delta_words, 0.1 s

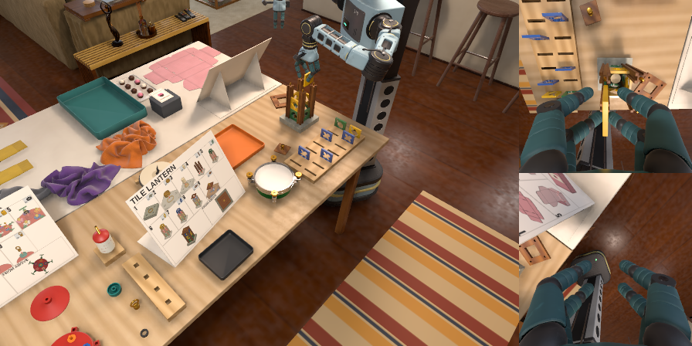R 96 883 1951, 0 100 0, 5 1 100, 36, tips 19 -26 131, 19 26 131, -19 26 131, -19 -25 131. L 199 874 1422, 0 100 -1, -70 0 72, 31, tips 19 23 131, 19 -24 131, -19 -9 127, -19 9 127. Base. Camera 1157, -1 72 69, 100 1 0

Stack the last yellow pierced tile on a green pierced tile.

R right 0 open 1t500500500i500500500m500499500r500500500 L down 3 near 1 tipaway 0 close 1t500501500m500515491r500485491 B500500500
